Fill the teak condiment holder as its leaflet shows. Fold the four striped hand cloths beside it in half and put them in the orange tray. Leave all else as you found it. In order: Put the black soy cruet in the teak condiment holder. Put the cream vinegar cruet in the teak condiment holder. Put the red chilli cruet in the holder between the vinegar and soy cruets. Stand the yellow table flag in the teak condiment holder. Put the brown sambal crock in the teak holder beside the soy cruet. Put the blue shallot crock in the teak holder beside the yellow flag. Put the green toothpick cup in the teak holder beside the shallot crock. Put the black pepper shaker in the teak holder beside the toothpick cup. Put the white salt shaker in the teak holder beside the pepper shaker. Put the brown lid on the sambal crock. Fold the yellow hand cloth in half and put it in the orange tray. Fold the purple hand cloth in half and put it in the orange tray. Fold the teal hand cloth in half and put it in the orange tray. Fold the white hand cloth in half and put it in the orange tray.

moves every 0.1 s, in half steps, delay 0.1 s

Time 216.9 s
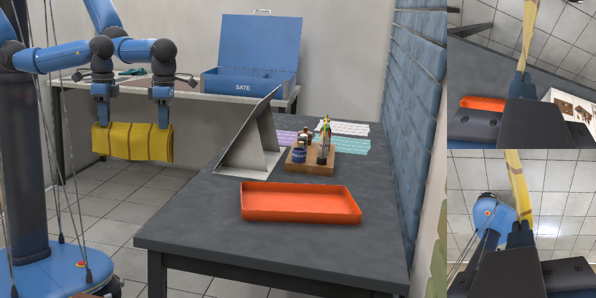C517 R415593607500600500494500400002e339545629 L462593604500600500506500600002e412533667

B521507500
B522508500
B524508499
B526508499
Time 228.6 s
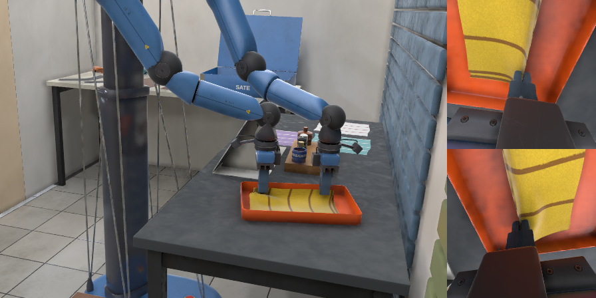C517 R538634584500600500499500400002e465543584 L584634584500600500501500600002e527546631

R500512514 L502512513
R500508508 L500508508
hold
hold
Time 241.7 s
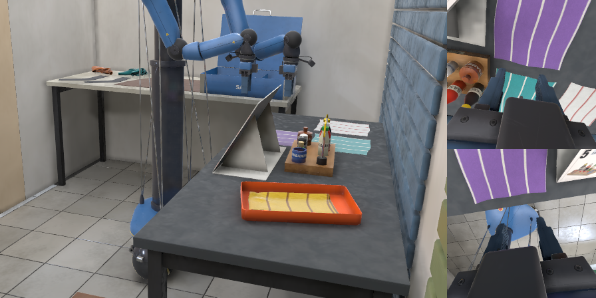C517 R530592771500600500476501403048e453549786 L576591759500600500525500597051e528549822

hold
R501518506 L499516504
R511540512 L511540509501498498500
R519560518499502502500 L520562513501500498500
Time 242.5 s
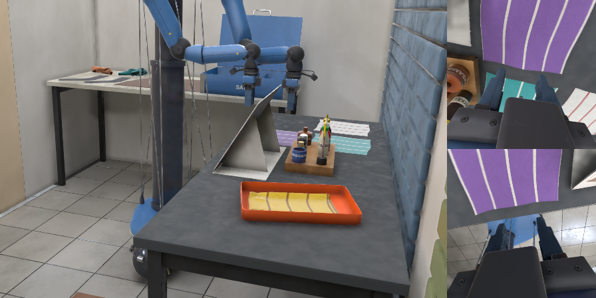C517 R536609775500600500474500403048e456548787 L581609763500600501526499597051e529550824

R514570514 L512570511500502500500
R511564509 L508564506
R507558504 L505558503
R502556501 L502556501
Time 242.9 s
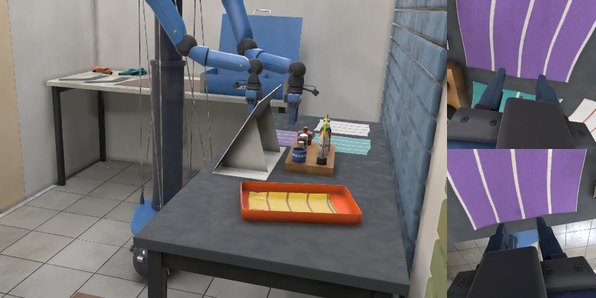C517 R539625779500600500472500404048e463544788 L584625766500600500527500596051e532549823

R500552500 L500552500
R500538500 L500538500
R500522500 L499522502
R500510500 L499508502
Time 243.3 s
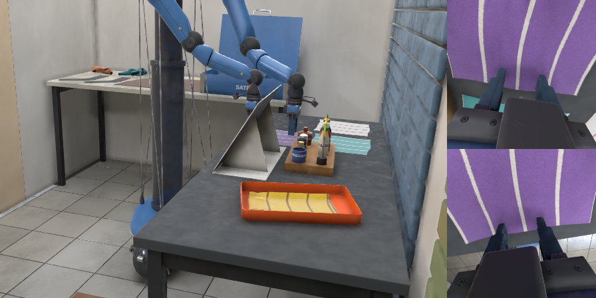C517 R539636779500600500473500404048e469540787 L584636766500600500527500596051e534546820

L499502502
hold
hold
hold
R499506502e497510501 L500506500e499508502
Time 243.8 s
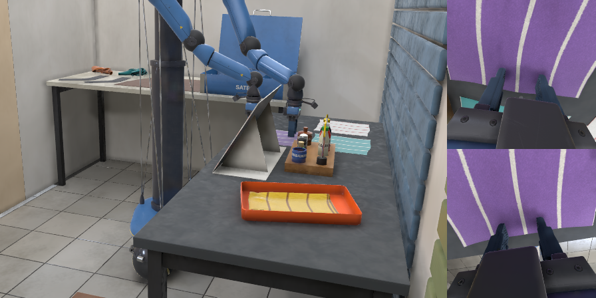C517 R539637779500600500473500404048e470539787 L584637766500600500527500596051e535546820

R499514502e497518501 L500514500e499516502
R500516500e497518501 L500516500e499518502
hold
hold
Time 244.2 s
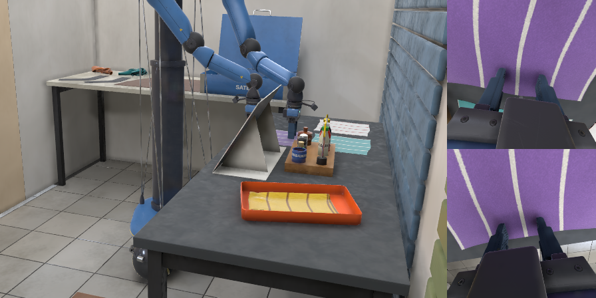C517 R539640779500600500473500404048e470542787 L584640766500600500527500596051e535549820

hold
hold
hold
R500502500 L500502500
R500504500 L500506500
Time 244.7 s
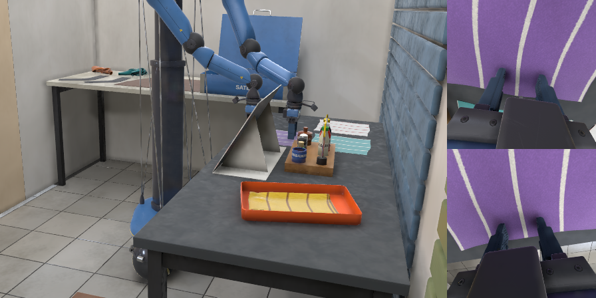C517 R539640779500600500473500404048e470542787 L584640766500600500527500596051e535549820

R500506500 L500506500
R500506500 L500506500
R500506500 L500506500500502500497
L500508500
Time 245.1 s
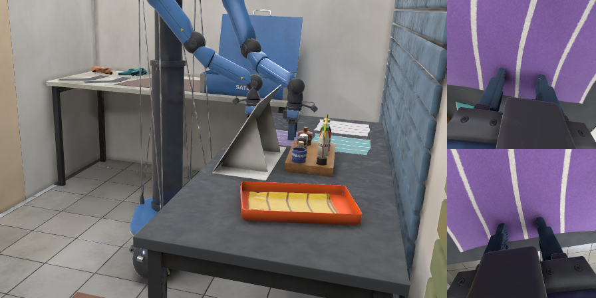C517 R539641779500600500473500404048e471541787 L584641766500600500527500596051e535549820

L500506500500500500500
R498504499500500500497 L500506500500500500495
hold
R499506502
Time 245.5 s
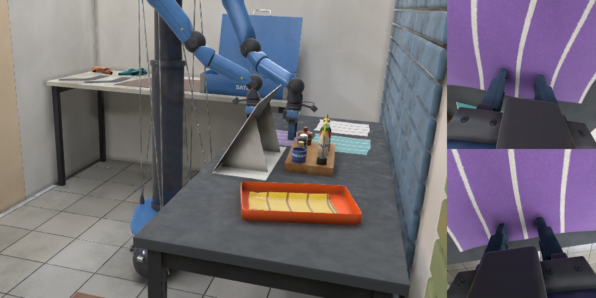C517 R539641779500600500473500404048e471541787 L584641766501600500527500596047e535549819

hold
R498506499500500500495 L500506500500500500494
hold
R498506499500500500494 L499506502500500500494
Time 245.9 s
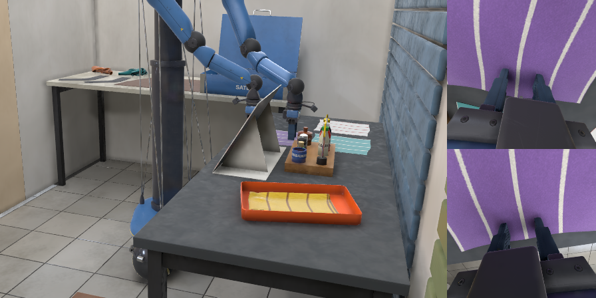C517 R539641779500600500473500404042e471541787 L584641766501600500527500596042e535549819

hold
R498506499500500500495 L500506500502500501495
hold
R498506499500500500494 L499506502500500500495
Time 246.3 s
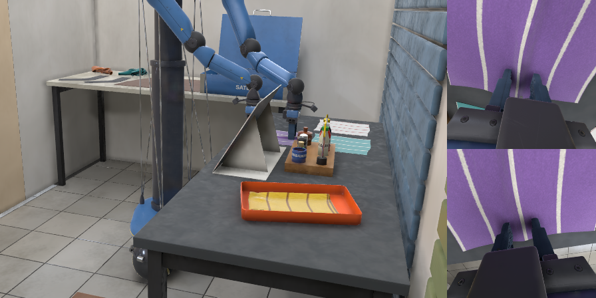C517 R539641779500600500473500404033e471541787 L584641766501600500527500596033e535548819

hold
R498506499500500500495 L499506502500500500494
hold
R497506501500500500494 L499506502502500501495
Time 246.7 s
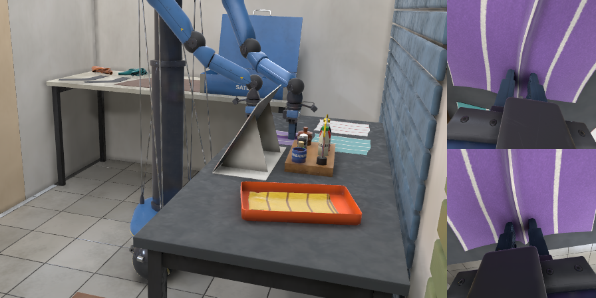C517 R539641779500600500473500404024e471541787 L584641766501600500527500596024e535549820

hold
R497506501500500500495 L500506500500500500494
R497508501
R497508501500500500493 L499508502500500500493
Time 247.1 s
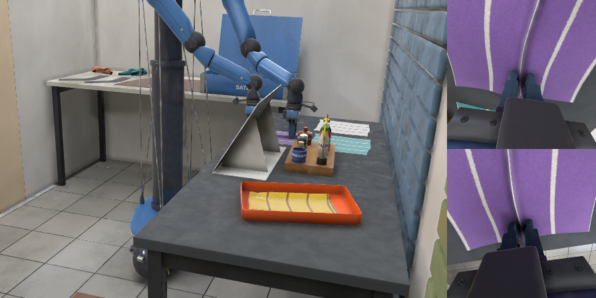C517 R539641779501600500473500404015e471541787 L584641766501600500527500596015e535549819

L499506502
hold
R497506498
hold
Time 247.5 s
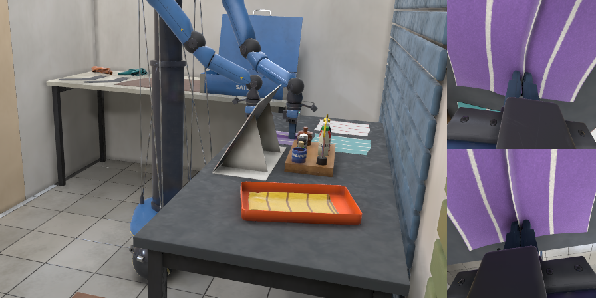C517 R539641779501600500473500404006e471541787 L584641766501600500527500596007e535549820

R496508499499500502495 L501508503
hold
R497508501 L501506503
hold
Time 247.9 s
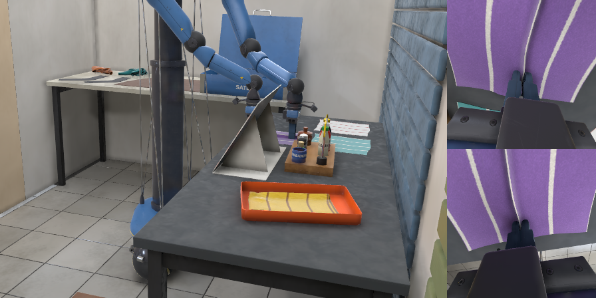C517 R539641779500600499473500404003e472541787 L584641766501600500527500596007e535549819

hold
hold
hold
R497506501 L499508502
hold
L501506503
R497508501
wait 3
R497506501
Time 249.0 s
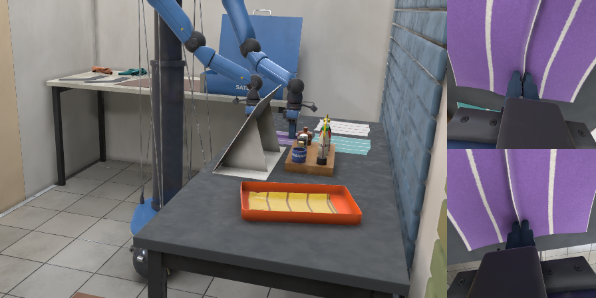C517 R539641779500600499473499404003e472541787 L584641766501600500527500596007e535549820

L499508502
hold
R497508501 L501506503
hold
hold
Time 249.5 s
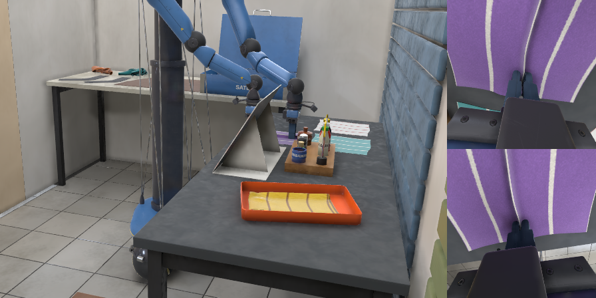C517 R539641779500600499473499404003e472541787 L584641766501600500527500596007e535549820

hold
hold
R497506501 L499508502
hold
hold
R497508501 L501506503
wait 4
R497506501 L499508502
hold
hold
R497508501 L501506503
hold
hold
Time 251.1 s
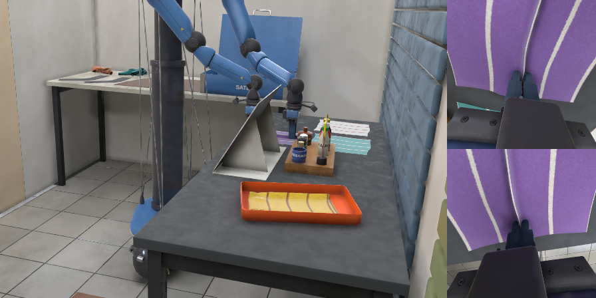C517 R539641779500600499473499404003e472541787 L584641766501600500527500596007e535549820

hold
hold
R497506501 L499508502
hold
hold
R497508501 L501506503
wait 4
R497506501 L499508502
hold
hold
R497508501 L501506503
hold
hold
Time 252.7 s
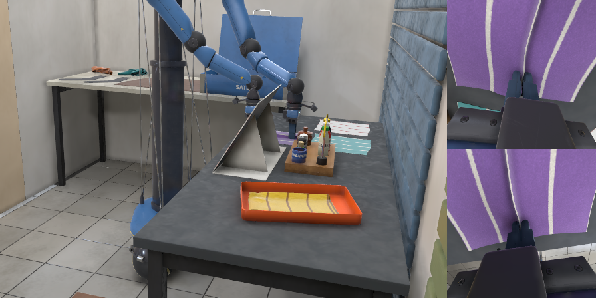C517 R539641779500600499473499404003e472541787 L584641766501600500527500596007e535549820

R497506501 L501504503
R497504501 L499502502
R497502501 L499500502
R497500501 L501498503502500501495
R497498501
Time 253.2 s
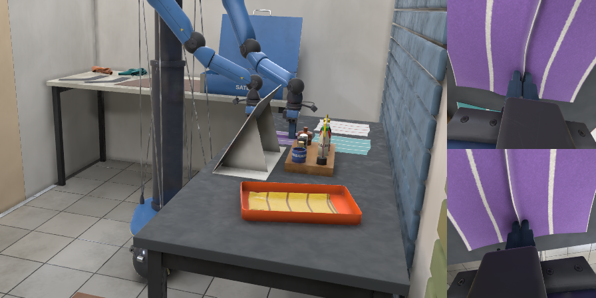C517 R539641779500600499473500404003e471541787 L584641766501600500527500596006e535549820

R497496501 L500496500
R499494502 L498492499
R500492500 L500490500
R500486500 L499486502
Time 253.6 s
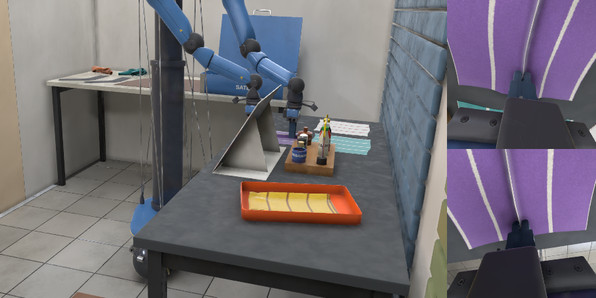C517 R539640779500600499473499404003e470542787 L584640766500600500527500596002e535549820

R498482499 L499482502
R500480500 L500478500
R500474500 L500474500
R499470502 L500470500
